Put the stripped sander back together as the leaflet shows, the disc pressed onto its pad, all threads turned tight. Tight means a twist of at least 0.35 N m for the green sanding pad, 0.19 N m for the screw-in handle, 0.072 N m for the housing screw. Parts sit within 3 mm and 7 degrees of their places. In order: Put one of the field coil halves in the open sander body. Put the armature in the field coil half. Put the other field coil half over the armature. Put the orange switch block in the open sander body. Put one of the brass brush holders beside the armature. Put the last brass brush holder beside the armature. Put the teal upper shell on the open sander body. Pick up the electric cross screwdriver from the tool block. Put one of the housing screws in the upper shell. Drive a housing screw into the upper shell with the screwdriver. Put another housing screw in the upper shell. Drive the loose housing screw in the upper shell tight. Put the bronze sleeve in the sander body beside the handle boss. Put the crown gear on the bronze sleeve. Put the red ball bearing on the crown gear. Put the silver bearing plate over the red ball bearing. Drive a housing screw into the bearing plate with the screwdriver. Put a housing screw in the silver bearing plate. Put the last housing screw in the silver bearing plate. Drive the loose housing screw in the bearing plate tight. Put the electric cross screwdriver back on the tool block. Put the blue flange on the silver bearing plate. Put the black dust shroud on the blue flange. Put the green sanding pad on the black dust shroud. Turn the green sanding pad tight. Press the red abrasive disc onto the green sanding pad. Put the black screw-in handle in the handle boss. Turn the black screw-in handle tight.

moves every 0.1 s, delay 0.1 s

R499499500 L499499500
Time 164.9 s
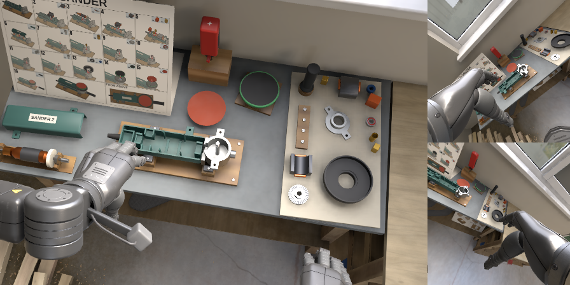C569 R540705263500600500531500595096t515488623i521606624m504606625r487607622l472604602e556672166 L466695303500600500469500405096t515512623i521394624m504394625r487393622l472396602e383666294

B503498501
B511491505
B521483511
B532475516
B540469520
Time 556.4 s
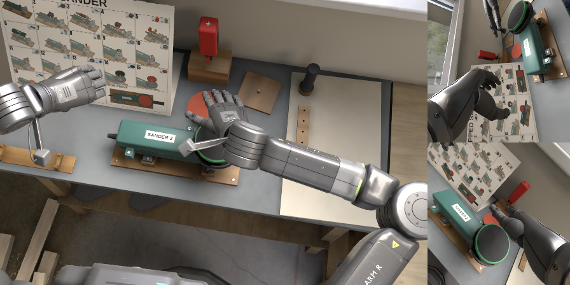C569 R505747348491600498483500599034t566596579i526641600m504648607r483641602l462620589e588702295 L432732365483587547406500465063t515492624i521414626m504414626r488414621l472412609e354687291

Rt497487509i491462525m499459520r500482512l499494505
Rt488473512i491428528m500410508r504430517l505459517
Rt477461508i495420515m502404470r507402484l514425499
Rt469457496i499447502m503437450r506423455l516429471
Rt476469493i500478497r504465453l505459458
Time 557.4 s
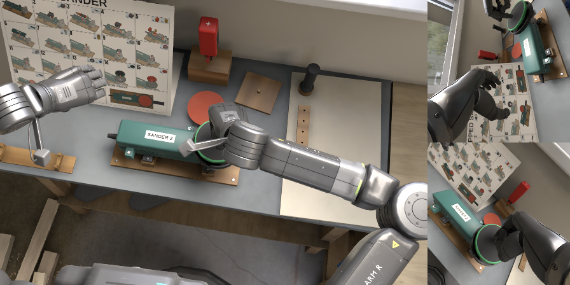C569 R505747348491600498483500598000t523546582i517550625m506543575r490540569l478538563e588702295 L432732365482587547406500465063t515492624i521414626m504414626r488414621l472412609e354687291

R496497497507484502500t498499499
R496497497507483502500
R495497497507483503500e508505492
R495498497507484503500e508504492
R495498497507484503500
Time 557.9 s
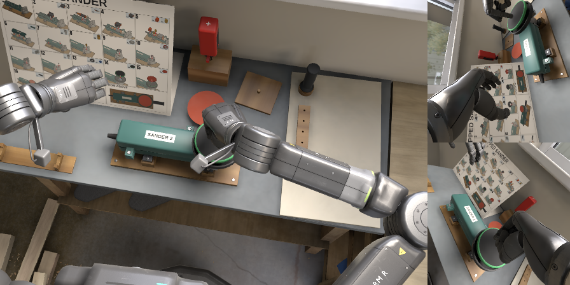C569 R502746347487599506457489590000t521544580i517549625m506543575r490540566l478539559e592705291 L432732365483587547406500465063t515492624i521414626m504414626r488414621l472412609e354688291

R496497498507483503500
R496497498506483503500
R496498497506483502500
R495499497506483502500
R495498497507483503500
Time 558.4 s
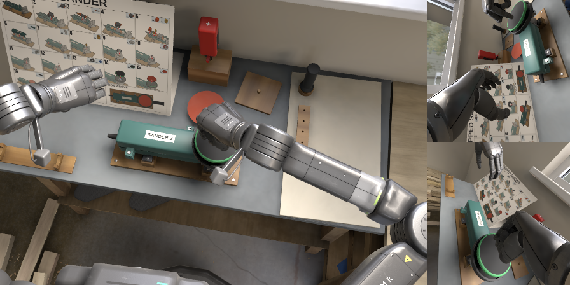C569 R499745347479597512431476568000t521544580i517548625m506543575r490540566l478539559e595709288 L432732365482586547406500465063t515492624i521414626m504414626r488414621l472412609e354688291

R495499498507484503500
R496502498506485502500
R497506499504490502500e501506499
R499510499502495501500
R501511499
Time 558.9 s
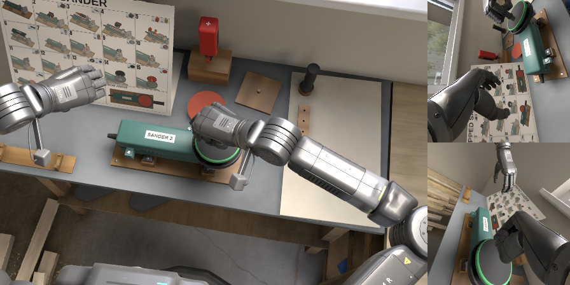C569 R496746346472595516418468548000t521544580i517548625m506543575r490540566l478539559e596712287 L432732365482586547406500465063t515492624i521414626m504414626r488414621l472412609e354688291

R501510501
R503508512
R506506523
R515506527
R523505523i500499500
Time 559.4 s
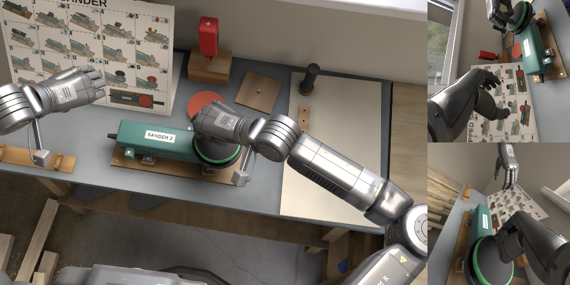C569 R497750351471594516418467546000t521544580i517549625m506543575r490540566l478539559e594715288 L432732365482586547406500465063t515492624i521414626m504414626r488414621l472412609e354688291

R531505514
R534505504i500497499
R533505491e516501479
R529505480i501495498
R520504471i501493498
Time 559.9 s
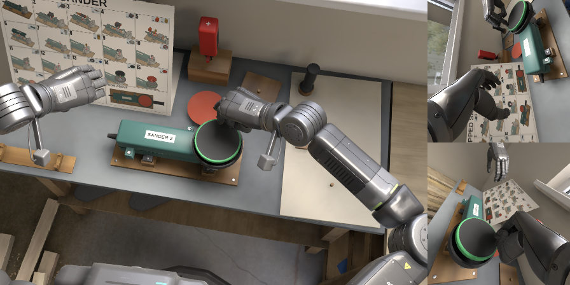C569 R511750357471594517418466546000t521544580i516552626m506543575r490540566l478539559e598717283 L432732365483587547406500465063t515492624i521414626m504414626r488414621l472412609e354688291

R510504466
R498505465
R487505468i501495498
R477505475
R471505483
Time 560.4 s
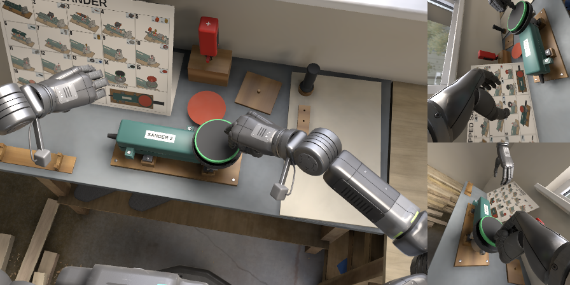C569 R514750343471594517418466547000t521544580i517548625m506543575r490540566l478539559e605716272 L432732365482586547406500465063t515492624i521414626m504414626r488414621l472412609e354687291

R468506494e489496521
R468506504
R472506514
R480506522
R491506529i499504502
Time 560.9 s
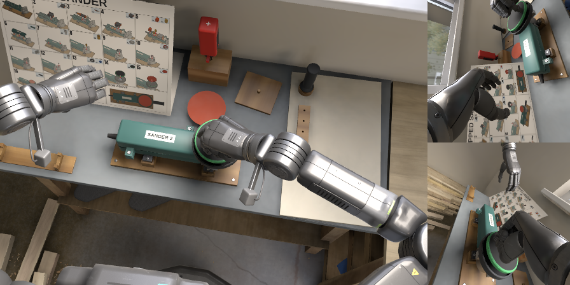C569 R499750342471594516418467547000t521544580i519541621m506543575r490540566l478539559e599714283 L432732365482586547406500465063t515492624i521414626m504414626r488414621l472412609e354688291

R502506532i499506503
R514506529i499506502
R523506523i499504501
R530506513
R533505504i499503501
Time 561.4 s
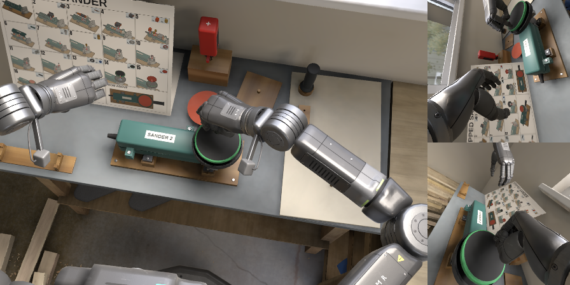C569 R501750356471594516418467546000t521544580i518545623m506543575r490540566l478539559e594717288 L432732365482586547406500465063t515492624i521414626m504414626r488414621l472412609e354688291

R533505492i499503501e516501479
R529505481i499503501
R520504472
R510504467i500497499
R498504465
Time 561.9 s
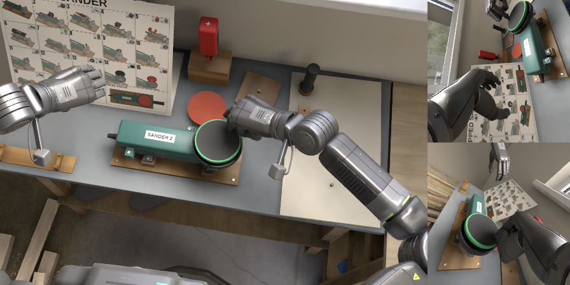C569 R515750352471594517418466547000t521544580i516554626m506543575r490540566l478539559e602717278 L432732365483587547406500465063t515492624i521414626m504414626r488414621l472412609e354688291

R487504467i501495499
R477504474i501495499
R471504483i501495498e494496512
R467505494i501494498e488497522
R468505505i500497499e483499527
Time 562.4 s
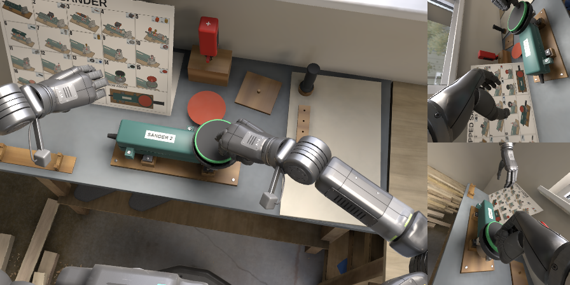C569 R507750339471594517418467547000t521544580i517547624m506543575r490540566l478539559e603715277 L432732365482586547406500465063t515492624i521414626m504414626r488414621l472412609e354688291

R472505515i500499500
R480505522i500499500
R490505528
R501506531i499502501
R513505529i499505502
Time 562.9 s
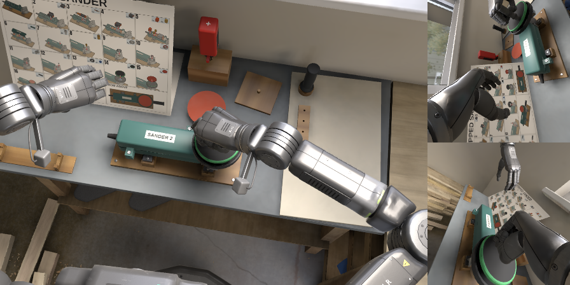C569 R497750350471594516418467546000t521543580i518542623m506543575r490540566l478539559e594716288 L432732365482586547406500465063t515492624i521414626m504414626r488414621l472412609e354687291

R523505523i499505502
R530506514
R534505504i499504501
R533505492e517501479
R529505482e519499475
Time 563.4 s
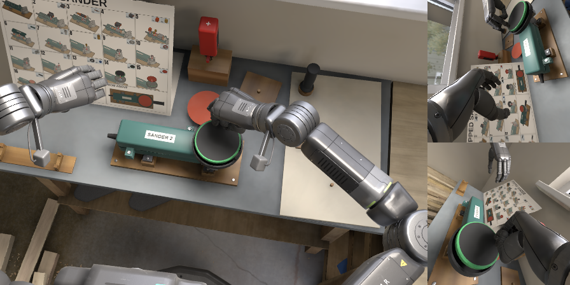C569 R507751358471594516418467546000t521544580i517550625m506543575r490540566l478539559e596719285 L432732365483586547406500465063t515492624i521414626m504414626r488414621l472412609e354687291

R520504473i500499500e518498474
R510504466i500498500
R498504465i500497499
R487505467
R477505474i500496499
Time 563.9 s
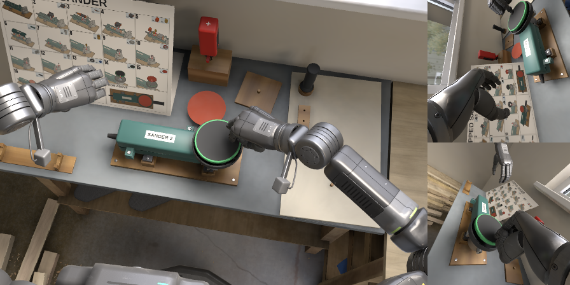C569 R515751344471594517418466547000t521544580i516553626m506543575r490540566l478539559e605717272 L432732365482586547406500465063t515492624i521414626m504414626r488414621l472412609e354688291

R470505483i501495499
R467505494
R468505504i501493498e483499527
R473505515i501494498e481499528
R479505523i501496499
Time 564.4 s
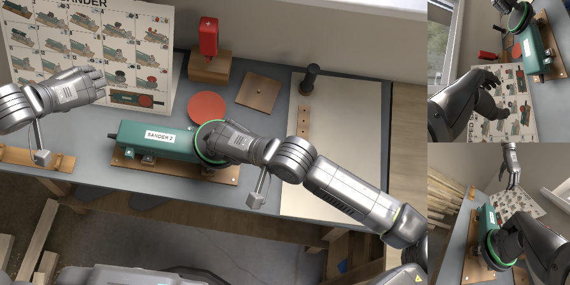C569 R502751340471594517418467547000t521544580i517547624m506543575r490540566l478539559e601716280 L432732365482586547406500465063t515492624i521414626m504414626r488414621l472412609e354688291

R490506529
R501506531i499503501
R513505528i499504501
R522505522
R530505514i499504501
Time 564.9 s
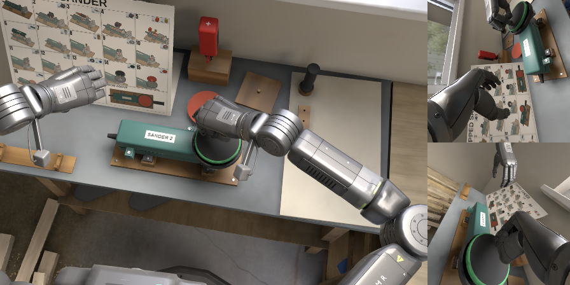C569 R500751355471594516418467546000t521543580i518544623m506543575r490540566l478539559e594718288 L432732365482586547406500465063t515492624i521414626m504414626r488414621l472412609e354688291

R534505504i499504501
R533505492i499502501
R529504483i499502501e518499476
R518504485
Ri500496499
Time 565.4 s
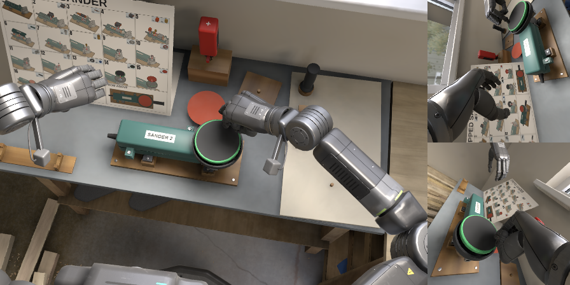C569 R513751355471594517418466547000t521544580i516552626m506543575r490540566l478539559e600719281 L432732365483587547406500465063t515492624i521414626m504414626r488414621l472412609e354688291

Ri501493498
Ri501491497
R501504495i501493498
R503504484i501493498
R504505472i501491497
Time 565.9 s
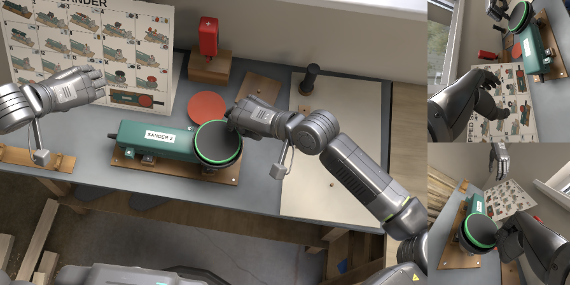C569 R515751353471594517418466547000t521544580i516553626m506543575r490540566l478539559e602719277 L432732365483587547406500465063t515492624i521414626m504414626r488414621l472412609e354688291

R497504466i501491497
R488505467i501490497
R478505474i501491497
R471505483i502491497
R467505494i501493497e488496522
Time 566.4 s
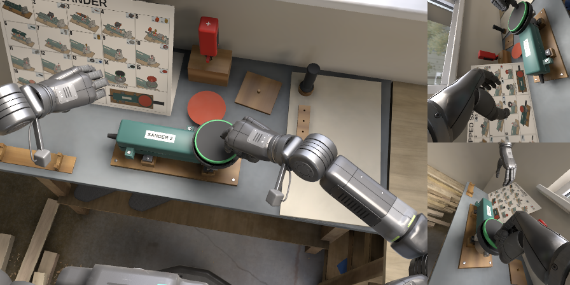C569 R512751341471594517418466547000t521544580i517548625m506543575r490540566l478539559e605718273 L432732365482586547406500465063t515492624i521414626m504414626r488414621l472412609e354688291

R468505504e483498527
R473505514
R480506523i499502501
R491506529i499506503
R502506532
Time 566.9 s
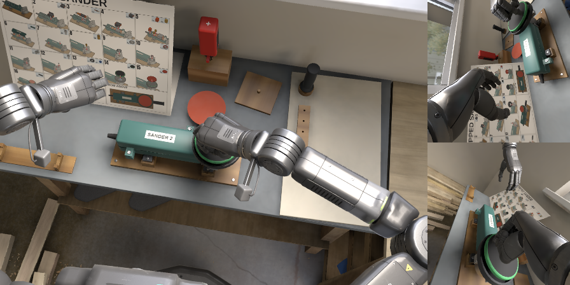C569 R497751346471594516418467546000t521544580i519538621m506543575r490540566l478539559e595718287 L432732365482586547406500465063t515492624i521414626m504414626r488414621l472412609e354687291

R515506530i499505502
R524506524i499506502
R531506513i499505502
R534506503i499504502
R532506492i499502501e516500480
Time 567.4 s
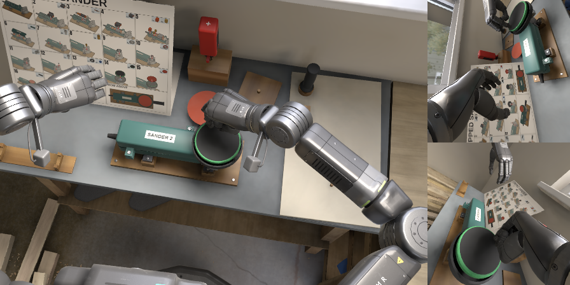C569 R504751357471594516418467546000t521544580i517548624m506543575r490540566l478539559e595720287 L432732365483586547406500465063t515492624i521414626m504414626r488414621l472412609e354688291

R529505483i500498499
R520504473
R510504467i501491497
R498504465i502488497
R488505468i502487496
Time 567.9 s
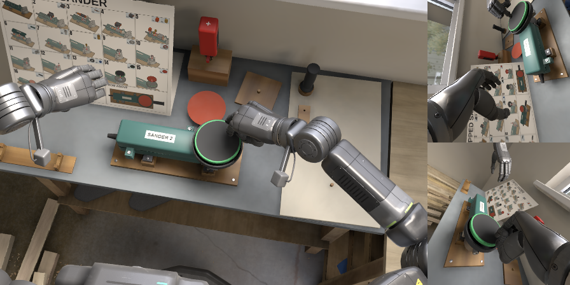C569 R516751349471594517418466547000t521544580i516556627m506543575r490540566l478539559e604719275 L432732365483587547406500465063t515492624i521414626m504414626r488414621l472412609e354688291

R478505474i501490497
R471505483i501492497
R467505494e489497521
R468506504e483499527
R472506515i500498500
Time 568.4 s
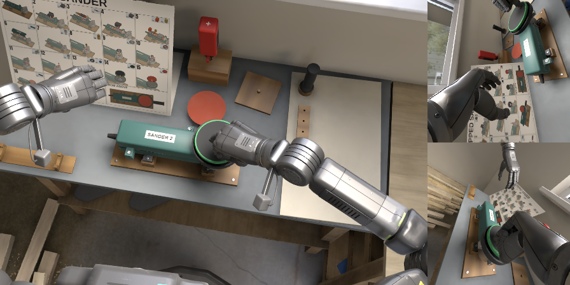C569 R505751339471594517418466547000t521544580i518543623m506543575r490540566l478539559e603718277 L432732365482586547406500465063t515492624i521414626m504414626r488414621l472412609e354688291

R479506521i499502501
R488506516
Ri499504501
Ri499504501
Ri499505502
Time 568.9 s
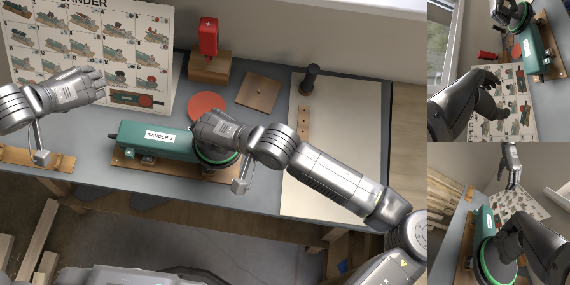C569 R496751346471594516418467546000t521542581i518541622m506543575r490540566l478539559e596718286 L432732365482586547406500465063t515492624i521414626m504414626r488414621l472412609e354688291

R500504501i499506502
R500496501
R500489501i499506502
R500484500i499504502
R500485498i499502501
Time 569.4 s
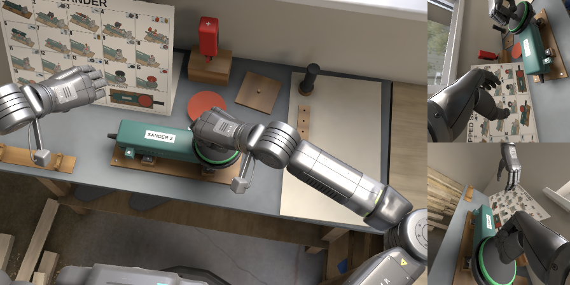C569 R496750346472595516418468547000t521543581i518545623m506543575r490540566l478539559e596717287 L432732365482587547406500465063t515492624i521414626m504414626r488414621l472412609e354688291

R501491498i500502501
hold
hold
R500499499
hold
Ri499502500
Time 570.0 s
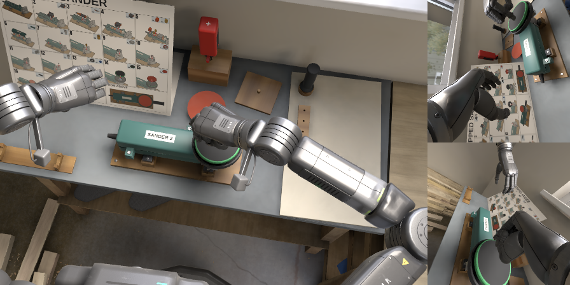C569 R496746346472595516418468547000t521544580i518547624m506543575r490540566l478539559e596716287 L432732365482586547406500465063t515492624i521414626m504414626r488414621l472412609e354688291

Rt499500510i498514504m500501505r500500501
Rt496487532i497542503m499511522r499500513l500499507
Rt497459541i500567493m498545539r497525542l498507529
Rt496430523i501568481m498577530r497562547l494541545
Rt496434499i503545479m499576510r498589522l491579524
Rt498459487i504521486r500569498l494576498
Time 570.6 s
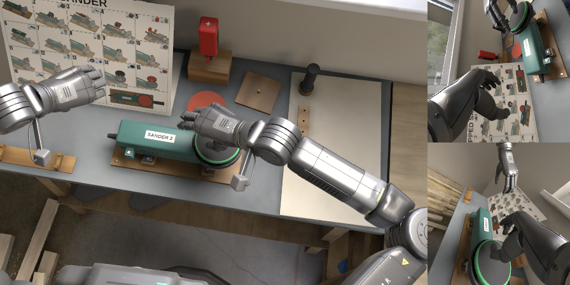C569 R496746346472595516418468547073t517508622i516608622m504583615r488561607l476545590e596716287 L432732365482587547406500465063t515492624i521414626m504414626r488414621l472412609e354688291

Rt498482488i504507494
Rt500493494r500510494
R501499499t500497496r500503498l499507492
R502499499500501499500t501502502i501498503m500497503r500498502l501498502
R506501500497503495500t500511508i500492507m500491507r500491508l502492508
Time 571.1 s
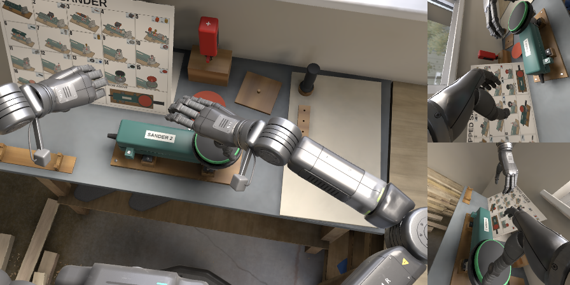C569 R496746346472595516418468547096t515465608i521629607m504630608r487630605l470622587e596716287 L432732365482587547406500465063t515492624i521414626m504414626r488414621l472412609e354688291

R510504501493506491500t500512509i500488510m500487510r500488510l502490510
R512505502491508488500t500510507i500487509m500487509r500488509l501496504
R512506502491508487500t500506504i500494504m500495504r500494504l500496503
R512508502492508487500i500495503m500496503r500496503
R511511502493507489500t500501501i500499500m500499500e491488509
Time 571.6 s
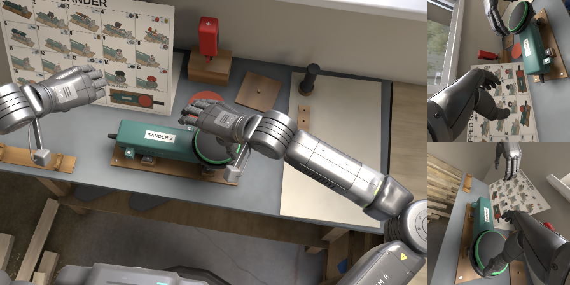C569 R502749347491599505420490559096t515478618i521616618m504616619r487617616l472613596e592709291 L432732365482586547406500465063t515492624i521414626m504414626r488414621l472412609e354688291

R507512501496504493500t500502500i500493503m500495501
R503511499t500497498i500499501m500499501
R501507498t500501500m500500501
R501502499500500500500t500509504i500499501m500499501
R501499499t500500501i500501500m500501500
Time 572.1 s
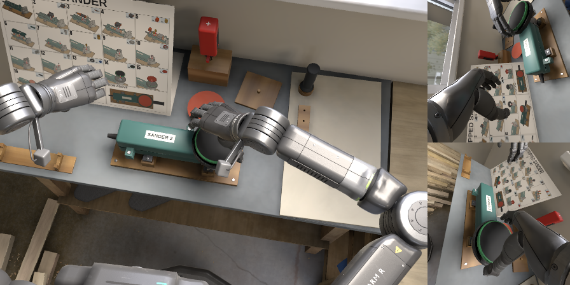C569 R505754348500600500423500563096t515479618i521613620m504614621r488615617l471612597e591709292 L432732365482587547406500465063t515492624i521414626m504414626r488414621l472412609e354688291

Rt500504501i500497501m500498500
Rt500496498i500502499m500501499
Rm500501500
Rt500503503i500496503m500495503r500493504l501494505
Rt500510505i500489505m500489504r500488504l501490507
Rt500512505i500487505m500488504r500487504l501490507
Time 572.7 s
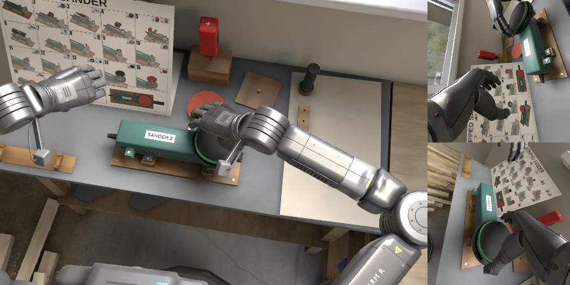C569 R505754348500600500423500563096t515482621i521612621m504611622r488612619l472609599e591708292 L432732365482587547406500465063t515492624i521414626m504414626r488414621l472412609e354688291

Rt500507502i500487503m500490502r500488501l500491505
Rt500501500i500496501m500490501r500489500l500491504
Rt501507502i500494502m500498501r500495500l500496502
Rt501522505i500488503m500495501r500497501
Rt501538505i499482503m500493501r500498501
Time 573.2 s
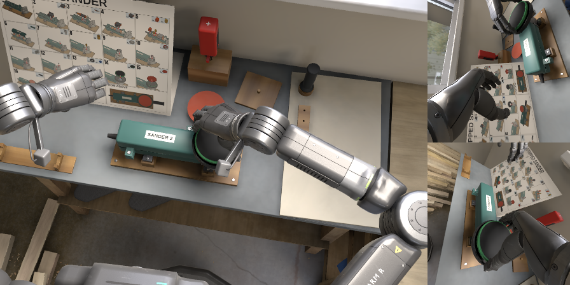C569 R505754348500600500423500563096t515485622i521601625m504601625r487597621l472596607e591708292 L432732365483587547406500465063t515492624i521414626m504414626r488414621l472412609e354688291

Rt501542504i499479502m500490500r500496501
hold
Rt501543504i499475502m501486500l500497501
hold
hold
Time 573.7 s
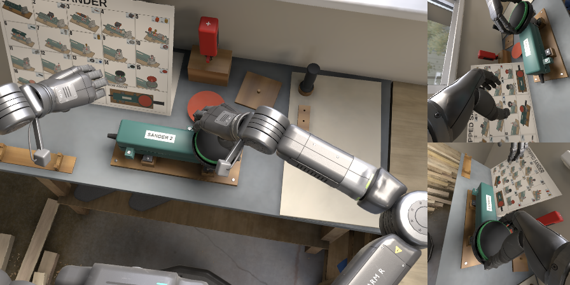C569 R505754348500600500423501563096t514487623i521600625m504601625r487597622l472594607e591708292 L432732365483587547406500465063t515492624i521414626m504414626r488414621l472412609e354688291

R500500499501507501500
R500500499501514501500
R501500500501518501500
R501500500501518501500t506543504i499477501m500487500
R501500500501518501500t508543504
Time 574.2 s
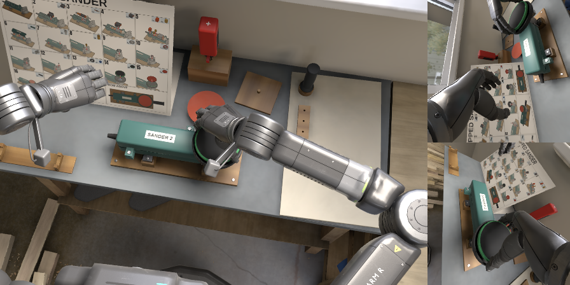C569 R505754348500600500436501577096t510487622i522600625m505601625r487597622l472593607e590707293 L432732365482587547406500465063t515492624i521414626m504414626r488414621l472412609e354688291

R501500500501518501500t510544505i498478501m499487500
R501500500501519501500e494496505
R501499500501518501500t512544505i496478502
R501499500501512501500t514544505m498487500
hold
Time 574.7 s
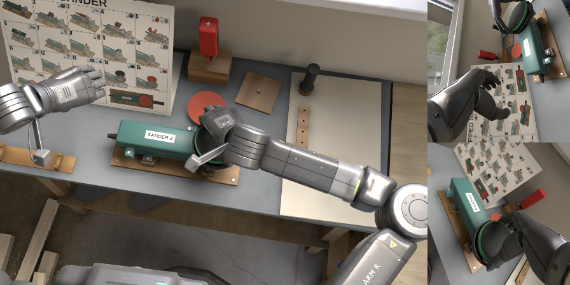C569 R505754348500600499461501592096t510487622i522600625m505601625r487597622l472593607e588706295 L432732365482587547406500465063t515492624i521414626m504414626r488414621l472412609e354688291

R501500499501503500500t515544505
hold
hold
R501500499501507501500t515544504
R501500500501512501500
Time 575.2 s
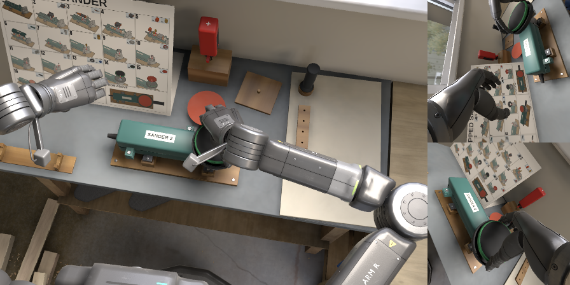C569 R505754348500600499463501593096t510487622i523600625m504601625r487597622l472593607e587706295 L432732365482586547406500465063t515492624i521414626m504414626r488414621l472412609e354688291

R501500500501515500500t518544504r500496500
R501500500501515500500t521544504i495477501
R503500500502512500500
hold
hold
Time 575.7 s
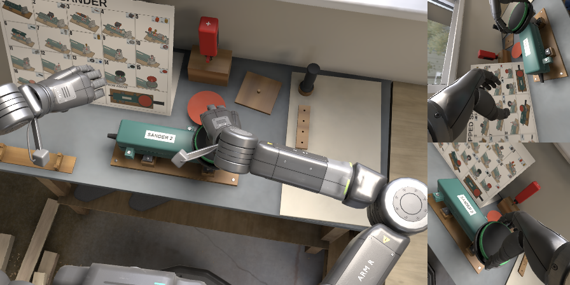C569 R503754348500600499476501597096t514488623i524598625m505602625r487599621l472593607e585706297 L432732365483587547406500465063t515492624i521414626m504414626r488414621l472412609e354688291

hold
Rt512532505i497484502m498489501r500495501
Rt504510503i498495501m499496500r500498500
Rt500499500i500501500m500501500r500501500
Rt500499499i499501500m500501500r500502500l500502500
Rt500499499i499501500m500502500r500503500l500501500
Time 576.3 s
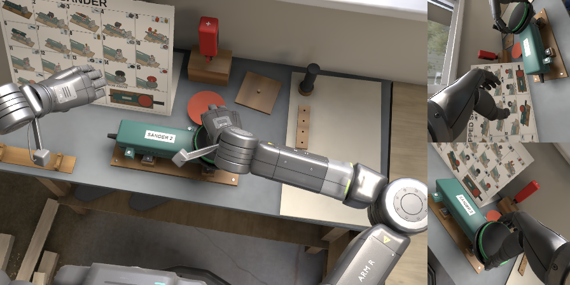C569 R504754348500600499477501597096t514486622i525599625m505602625r487599621l472593607e585706297 L432732365483587547406500465063t515492624i521414626m504414626r488414621l472412609e355688291

Rt500499499i499501500m500502500r500503500l500503499
Rt499495497i498504500m500507498r500507500l500505497
Rt499491494i497514494m500509496r500512496l500509496
Rt500494496i497512494l500510495
Rt501498499i498507496m499504498l500513492
